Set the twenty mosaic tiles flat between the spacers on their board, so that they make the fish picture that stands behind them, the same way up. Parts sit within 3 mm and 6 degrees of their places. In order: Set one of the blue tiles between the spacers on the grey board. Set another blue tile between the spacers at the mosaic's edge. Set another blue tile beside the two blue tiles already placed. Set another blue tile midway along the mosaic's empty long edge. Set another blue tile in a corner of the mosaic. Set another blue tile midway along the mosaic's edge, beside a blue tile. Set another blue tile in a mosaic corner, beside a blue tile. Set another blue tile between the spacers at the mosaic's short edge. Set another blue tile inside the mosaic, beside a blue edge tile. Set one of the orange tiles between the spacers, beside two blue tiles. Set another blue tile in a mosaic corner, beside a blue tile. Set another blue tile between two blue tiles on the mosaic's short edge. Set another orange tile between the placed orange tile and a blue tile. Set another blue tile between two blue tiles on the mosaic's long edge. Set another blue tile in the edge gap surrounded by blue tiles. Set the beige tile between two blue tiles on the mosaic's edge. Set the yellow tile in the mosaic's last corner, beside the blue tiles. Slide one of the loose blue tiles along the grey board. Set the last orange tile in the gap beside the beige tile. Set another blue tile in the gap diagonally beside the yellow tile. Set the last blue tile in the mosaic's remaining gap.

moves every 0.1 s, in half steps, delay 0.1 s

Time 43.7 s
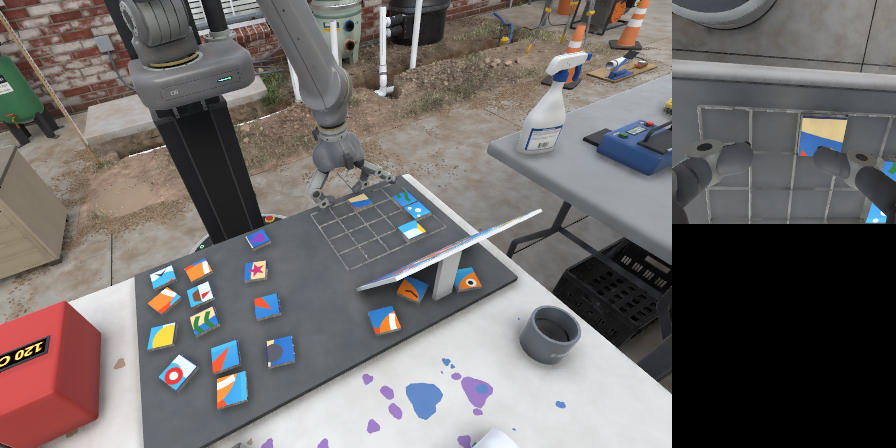C545 R492636413506600503588494547049t500463659i530616665m500535662r470625657e446480425

R389492448500496502500i500506495
R387496448500496502500
R387500448500496502500i500505496
R389506448499496504500i500505496
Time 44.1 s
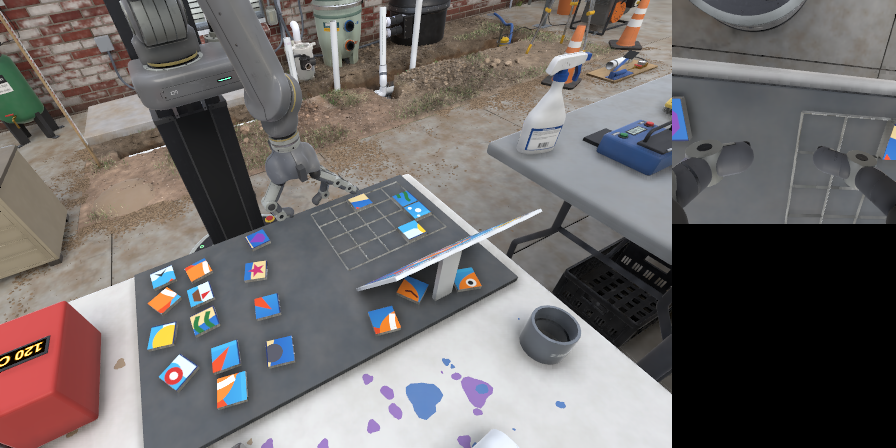C545 R464634400505600502587494550049t500462659i530619662m500535662r470625657e426474416

R398510453499496504500i500505496
R415514461i500503497
R435516470500498502500
R458516479
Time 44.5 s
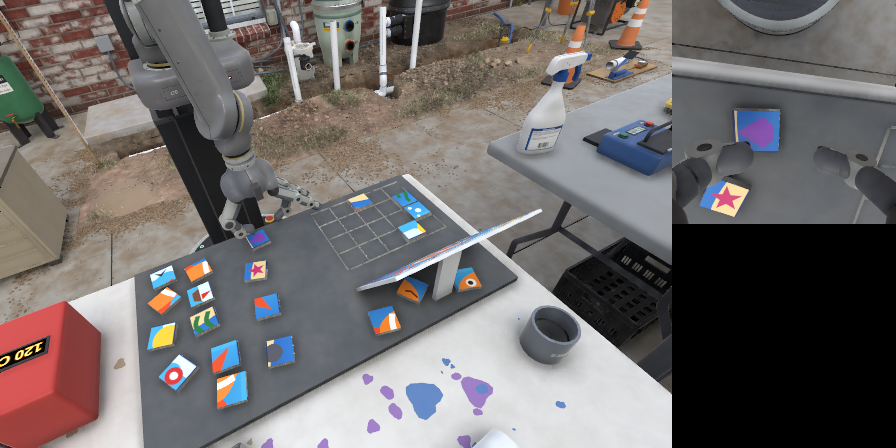C545 R446637392504600502585496552049t500462659i530623658m500535662r470625657e417475411

R478512489
hold
hold
hold
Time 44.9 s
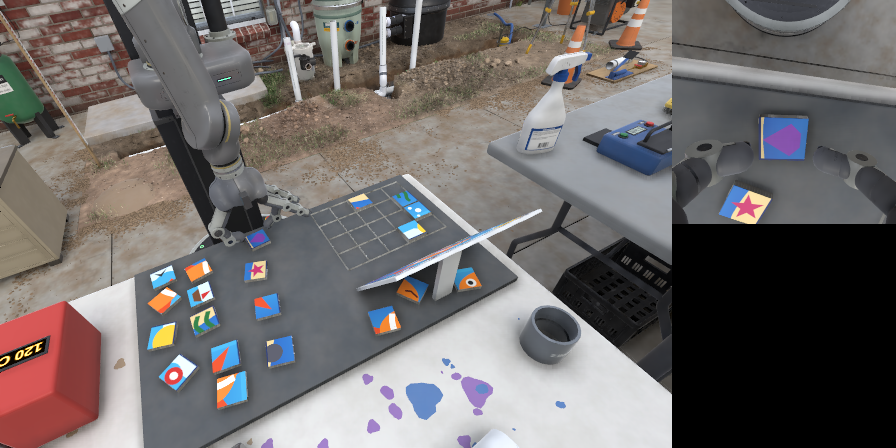C545 R442639389503600502585496552049t500462659i530624657m500535662r470625657e414477408

hold
R500512500
R500526500
R502526500
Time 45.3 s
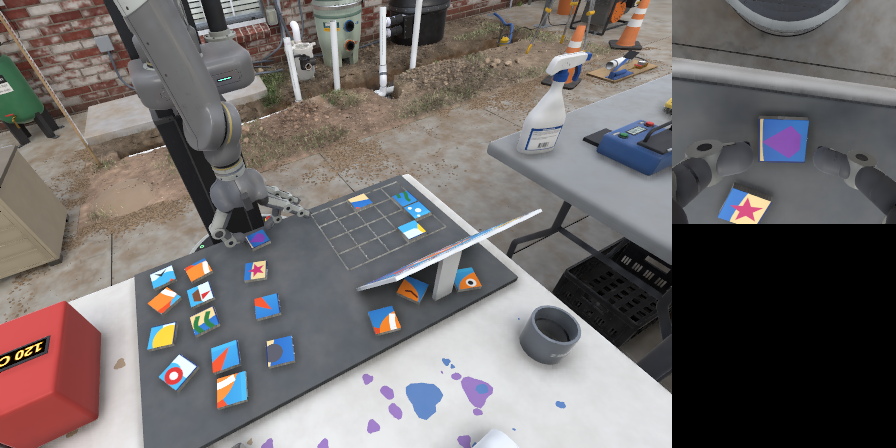C545 R442641390503600502585496552049t500462659i530625657m500535662r470625657e415477408

R500518500
R500508500
hold
hold
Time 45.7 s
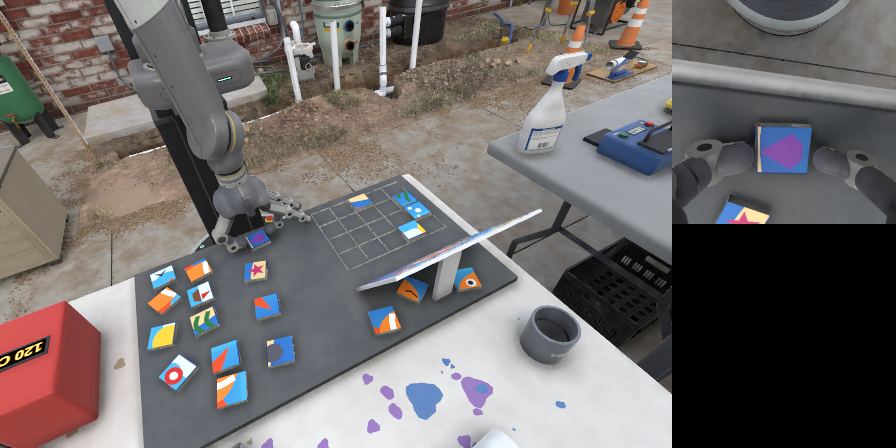C545 R442644390503600502585496552049t500462659i530625657m500535662r470625657e417481406

hold
Rt500505498m500496498
hold
Rt500504499m500496499
Rm500495500
Rt500506500m500495500
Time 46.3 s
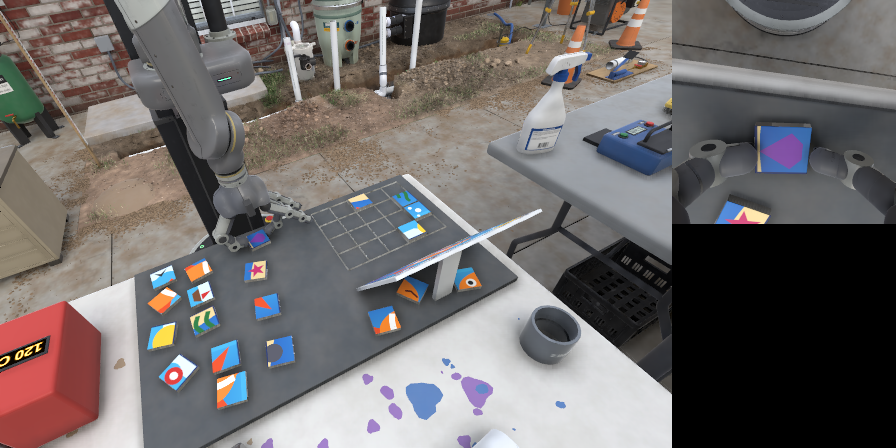C545 R442644390503600502585496552042t500466658i530625657m500531660r470625657e417481406

Rt500502500m500499500
Rt500503499i500497503m500498499r500497503
Ri500494505r500494505
Ri500494505r500494505
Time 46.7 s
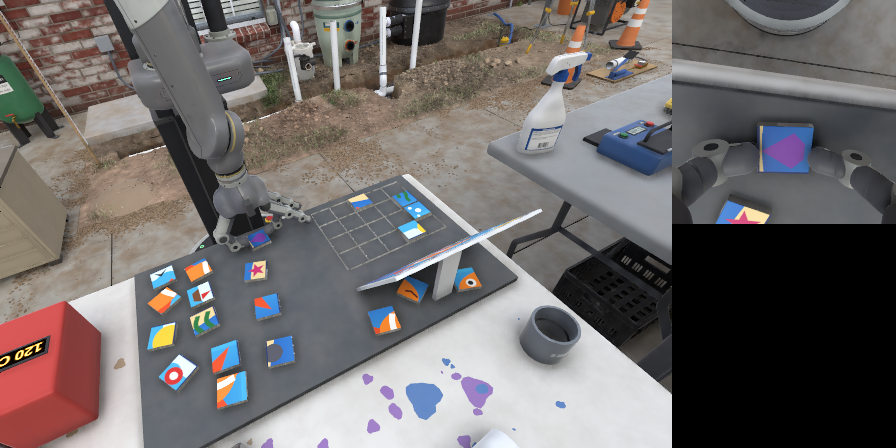C545 R442644389503600502585496552039t500468658i530624658m500530661r470624658e417481406

hold
Ri500496503r500496503
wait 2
R500486500
R502472500
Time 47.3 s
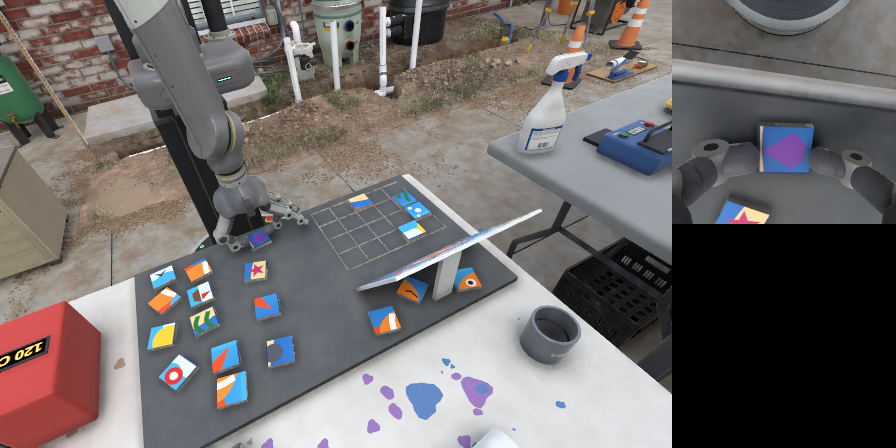C545 R442644389503600502585496552039t500468658i530616664m500530660r470616664e417481406

R509472504500512500500i500499501r500499501
R520482511500528500500
R537488517500544500500
R550490522500560500500
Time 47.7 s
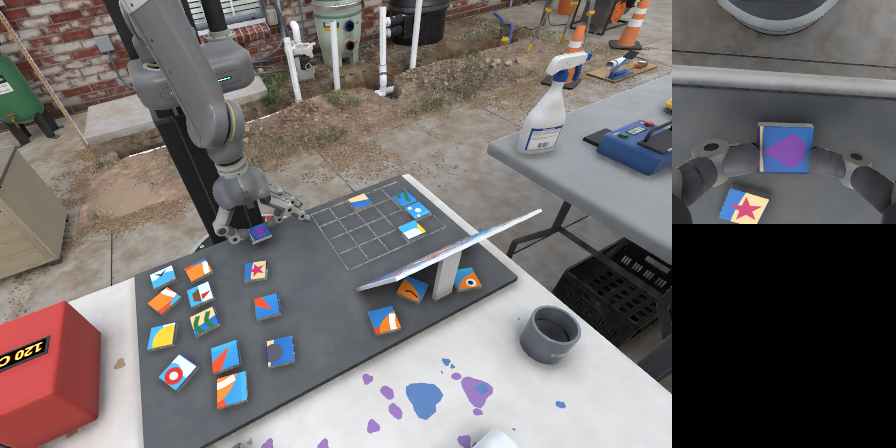C545 R445639391504600501590496543039t500468658i530615665m500530660r470615665e417476410

R559492527500572502500
R567494531500580502500
R572496534500582500500
R570498533500582500500
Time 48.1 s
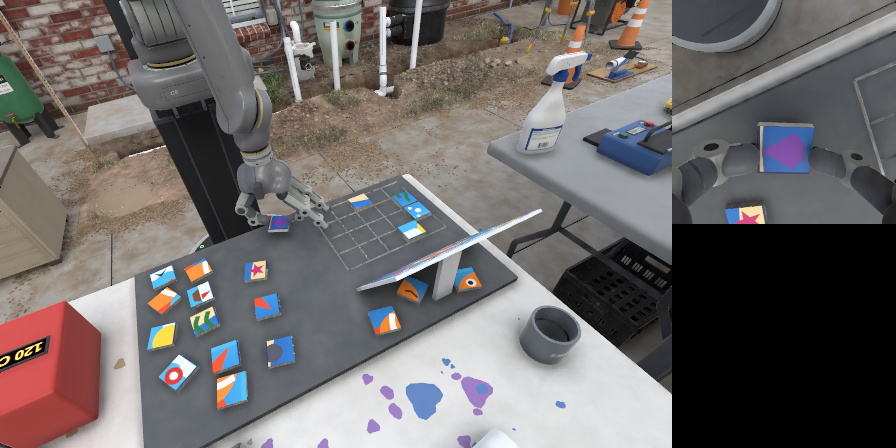C545 R458637396503600499599497490039t500468658i530615665m500530660r470615665e431475419

R571502532500582500500
R571506532500580500500
R561508527500570500500
R546510523500558500500
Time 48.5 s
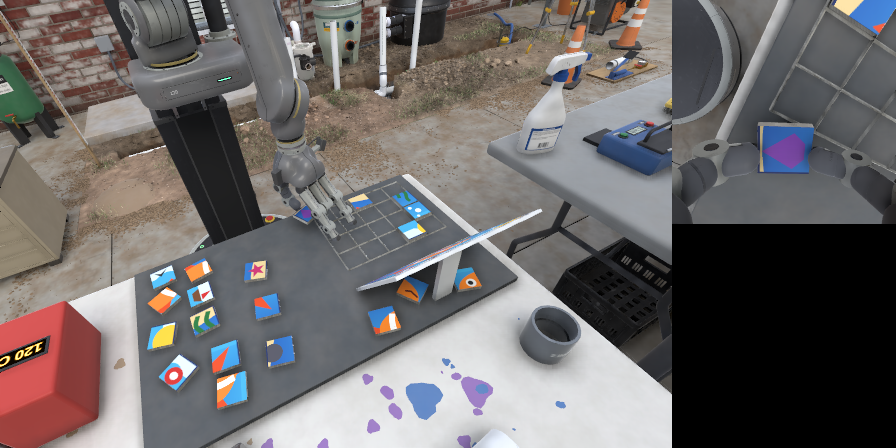C545 R474638404502600498574497432039t500468658i530615665m500530660r470615665e447477431

R531510516500542500500
R518510509500526498500
R509506504
R502500499498502500500
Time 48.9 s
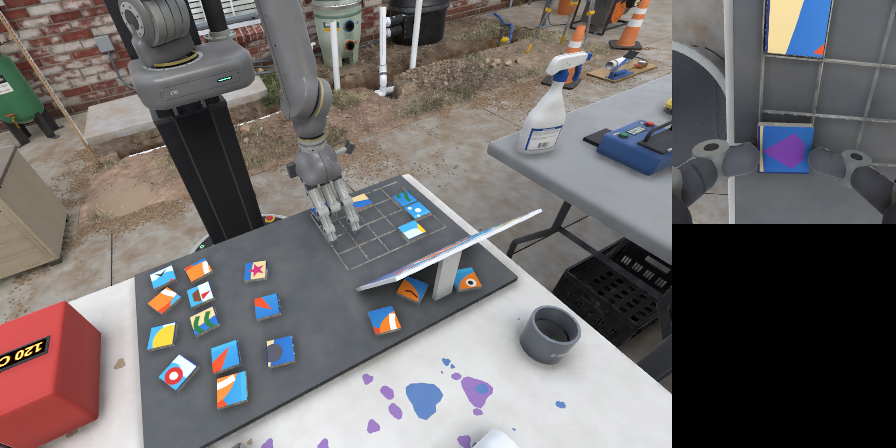C545 R482640408501600498545498411039t500468658i530615665m500530660r470615665e456480438

hold
R500500502500500500500
hold
hold
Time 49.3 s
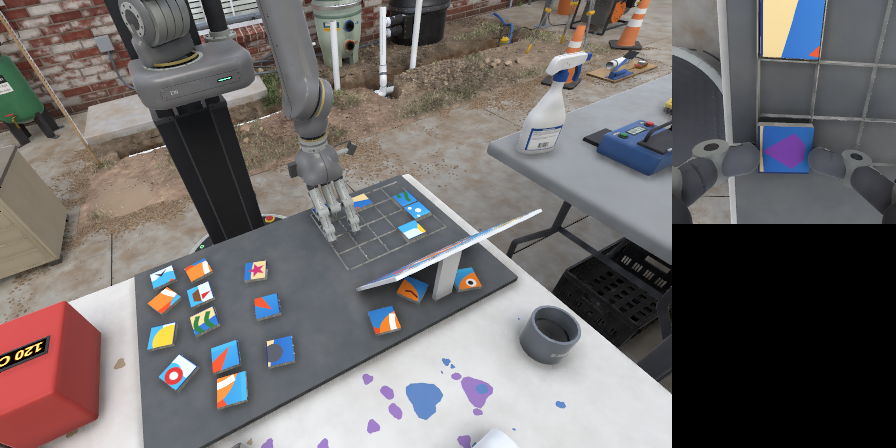C545 R482640408501600497545497411039t500468658i530615665m500530660r470615665e456480438

R498508500498500500500
R498518500
R498518501498500500500
R500512500
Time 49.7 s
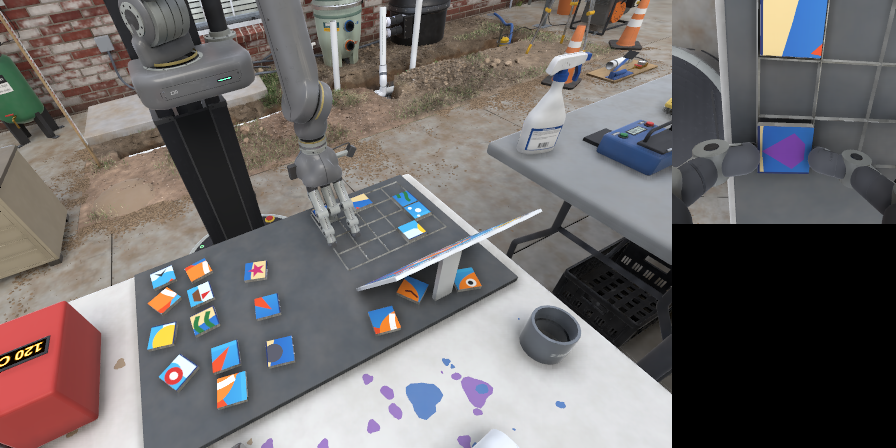C545 R481643407501600496545496411039t500468658i530615665m500530660r470615665e457482437

hold
hold
hold
Rt500501500m500499500
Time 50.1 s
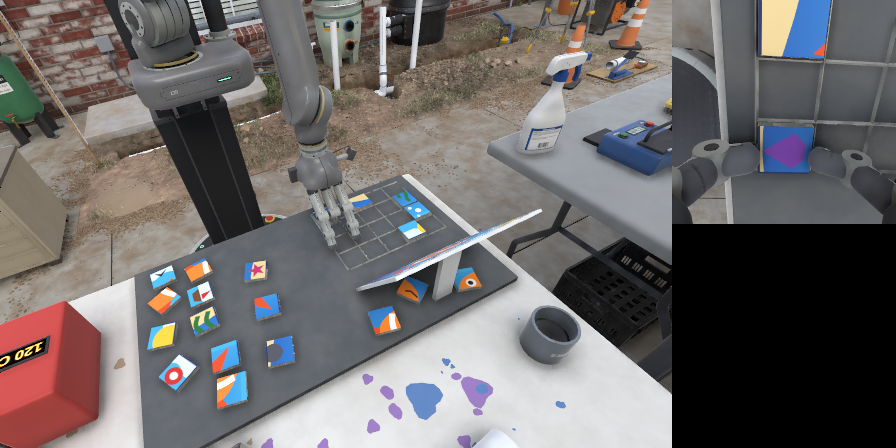C545 R482644408501600496545496411039t500468658i530615665m500531660r470615665e458483437

Rt500499500m500499500
Rt500498500m500502500
hold
Ri500504497r500504497
Ri500507495r500507495
Ri500507494r500507494
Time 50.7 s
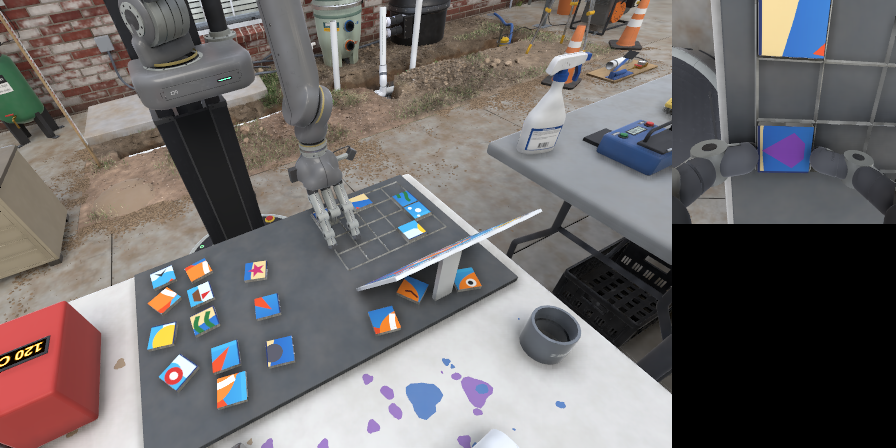C545 R482644408501600496545496411043t500466658i530617664m500532661r470617664e458482437

Ri500505495r500505495
Ri500504496r500504496
Rr500505496
Ri500505496
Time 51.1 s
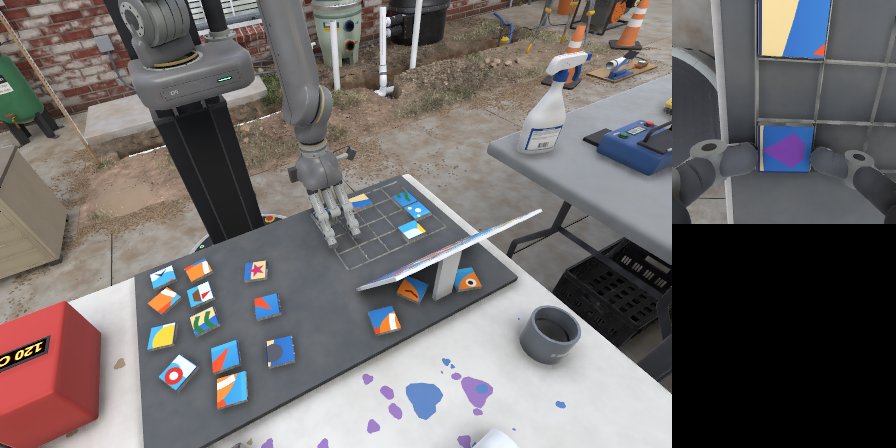C545 R482644408501600496545496411043t500466658i530619662m500532661r470619662e458482437

R500492500t500496501i500505496m500503501r500505496
R500478500i500505496r500502498
R490470498500496500500
R478474490500488500500r500501499
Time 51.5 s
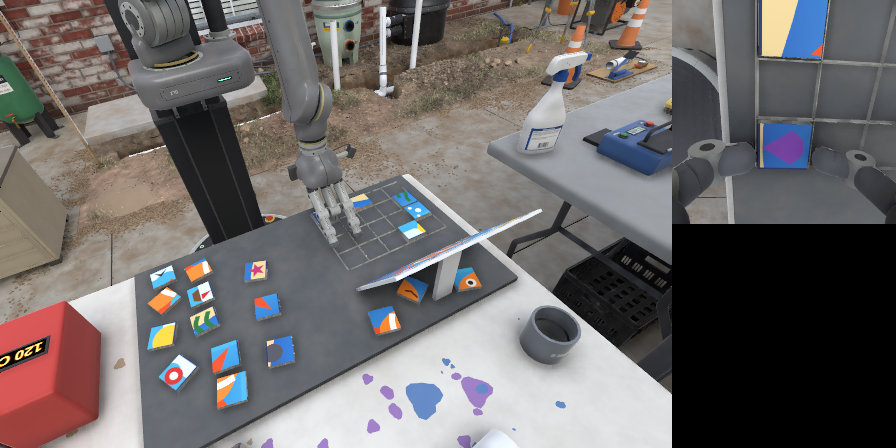C545 R482642407501600496545495411047t500464659i530624658m500534661r470624658e457481438

R462480480500478500500r500503497
R439482471502468500500i500502498r500503497
R421482462502458500500
R408484455500452500500r500503497
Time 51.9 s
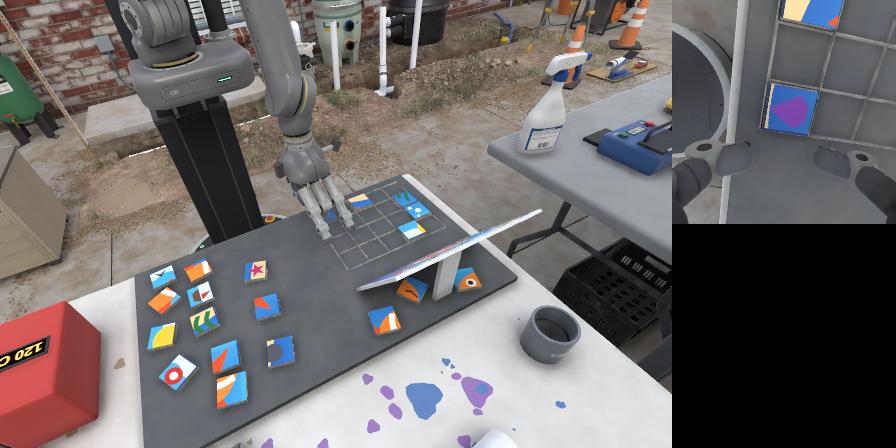C545 R473637403502600496559496419049t500462659i530623658m500535662r470623659e448475434

R403488452500448500500
R401490451502448500500
R401492451502448500500
R401496451500448500500
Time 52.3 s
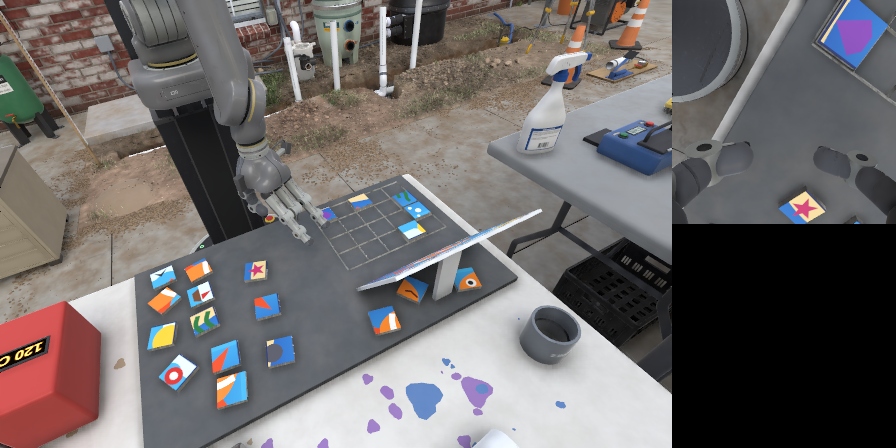C545 R452634393503600498586496449050t500462659i530623659m500535662r470622659e429471421

R401498451500448500500
R401500451500450500500
R399502451500450502500e412508471
R401504451500448502500e413512475
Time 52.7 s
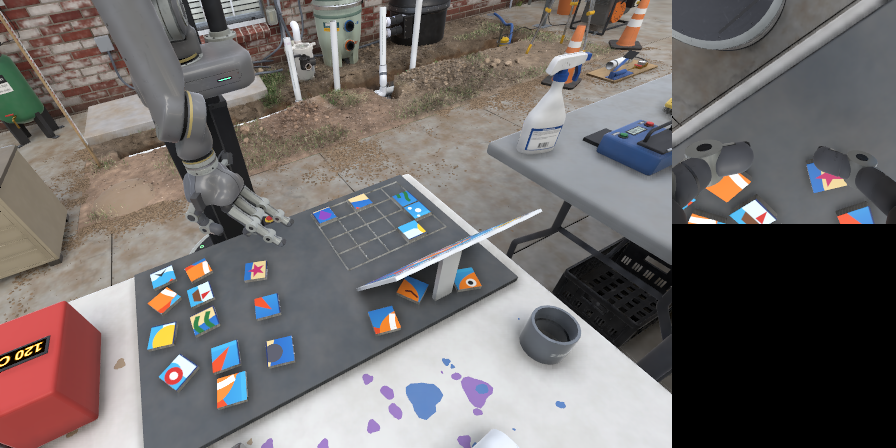C545 R430633382505600499599495487050t500462659i530623659m500535662r470622659e406471412

R403508452500448500500e407518475
R400512453500448500500e406524479
R408514455500452502500
R425516461500460502500
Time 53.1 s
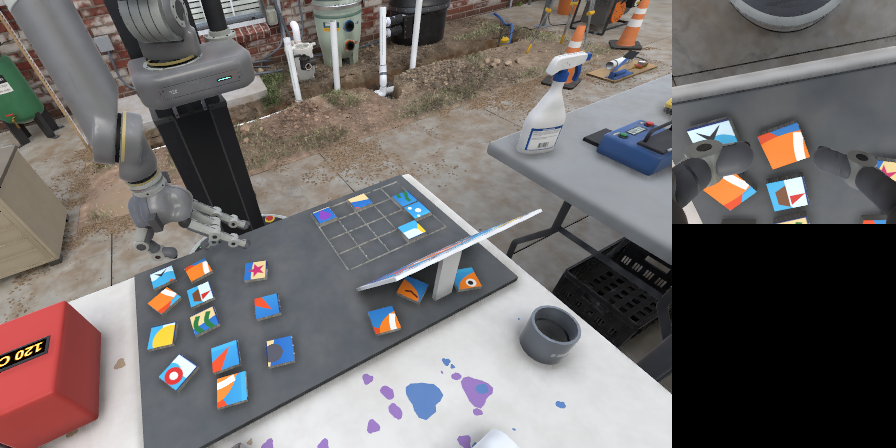C545 R405635370504600501594496533050t500462659i530623659m500535662r470622659e381477405

R445516472500470500500
R463516483500480500500
R482510491500488502500
R495504497
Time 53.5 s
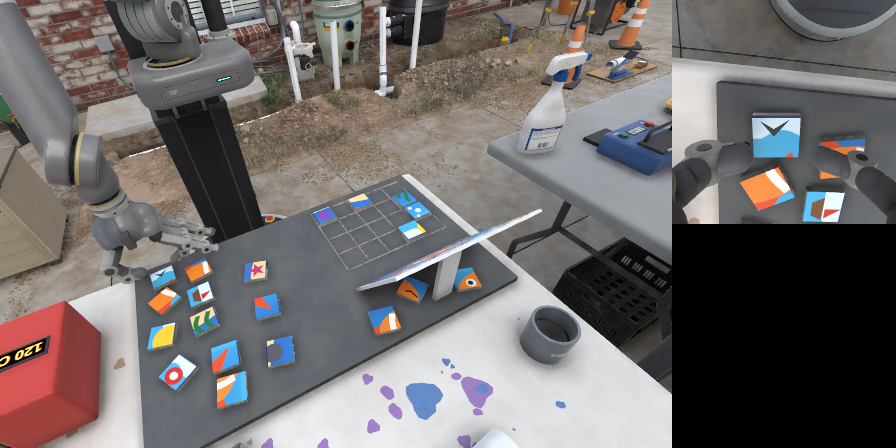C545 R394638365504600502586496551050t500462659i530623659m500535662r470622659e373481404

hold
hold
hold
R504514501
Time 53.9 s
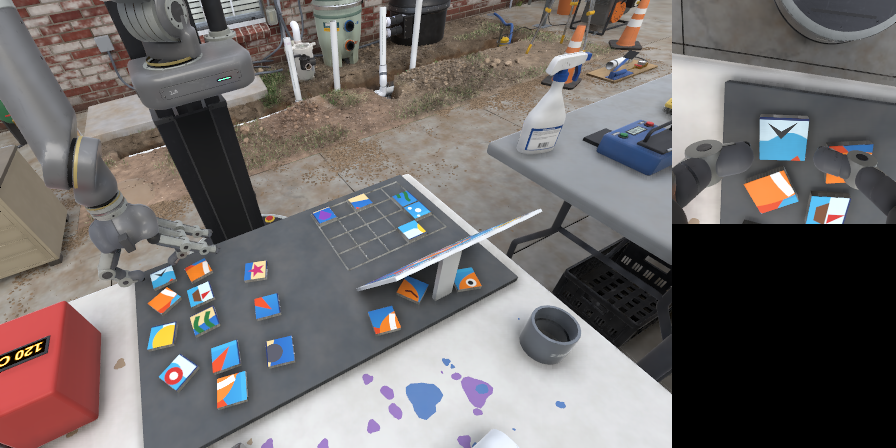C545 R393639364503600502585496552050t500462659i530623659m500535662r470622659e373481403

R504526501
R502526500
R500520500
R500510500
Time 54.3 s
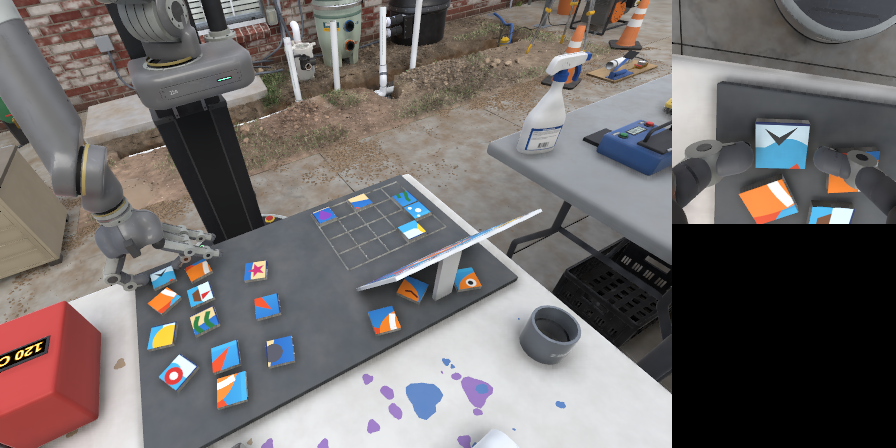C545 R394644365503600502585496552050t500462659i530623659m500535662r470622659e374485400

hold
hold
Rt500504499i500502498m500496499r500502498
Rt500505499m500495499
hold
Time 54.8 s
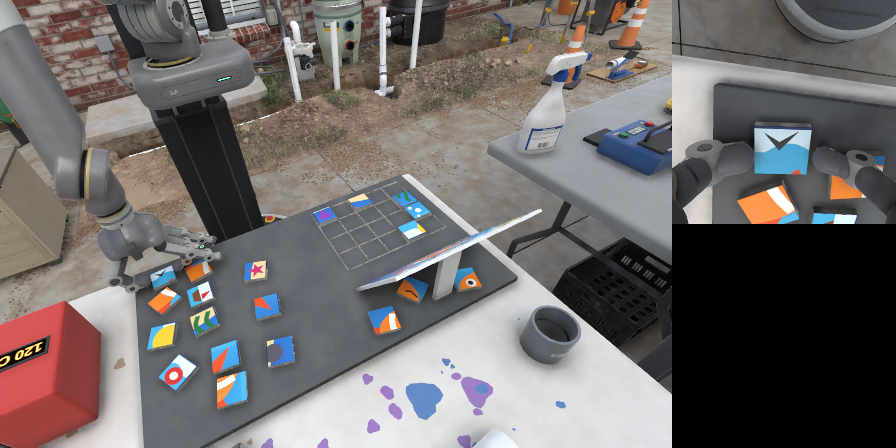C545 R394644364503600502585497552047t500464659i530622659m500533661r470622660e374485400

Rm500495499r500503497
Rt500500499m500495499
Rt500501499i500501499m500495499r500502499
Ri500499501r500500499
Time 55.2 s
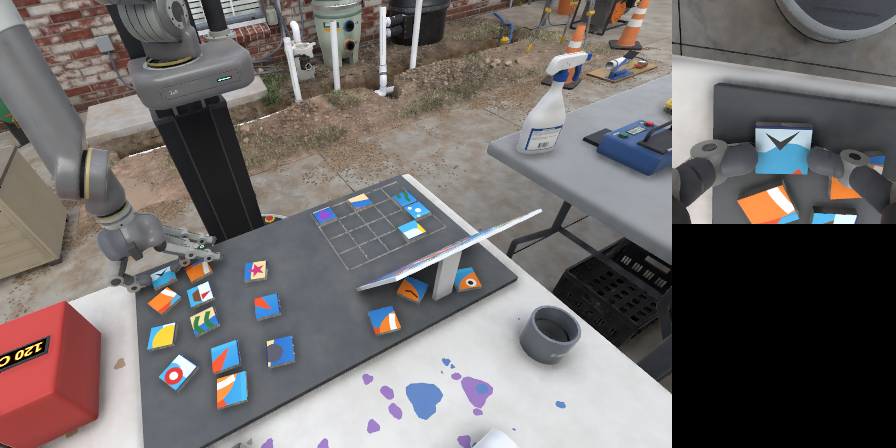C545 R394644364503600502585497552040t500466658i530622660m500529660r470621660e374485400

Ri500498501r500499501
Ri500499501r500495504
Rr500494504
Ri500497503r500497502
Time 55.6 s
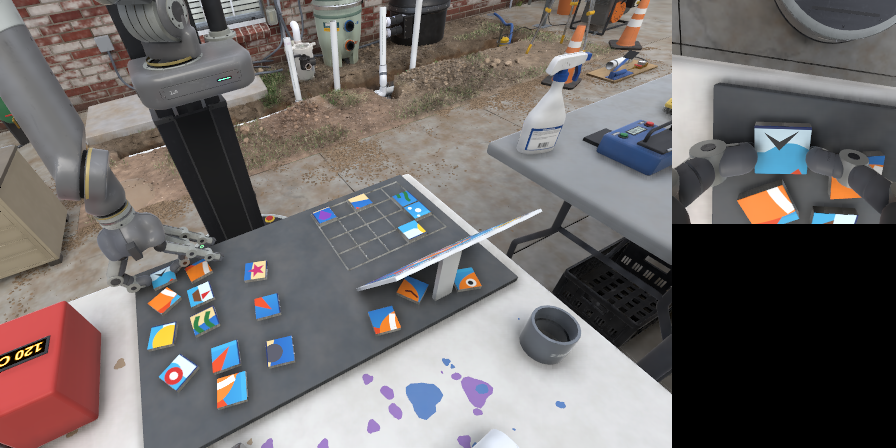C545 R394644364503600502585496552039t500466658i530620661m500528660r470619662e374485400

Ri500499501r500498501
hold
R500496500
R500484500
